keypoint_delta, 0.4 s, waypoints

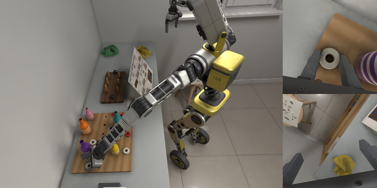R 212 641 1328, 0 100 0, -71 0 -71, 110. L -348 969 369, -57 80 -16, -27 0 96, 37. Base. Camera 1003, -4 73 69, 100 5 0

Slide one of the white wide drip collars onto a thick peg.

L500486500503500492497501511 B500500500
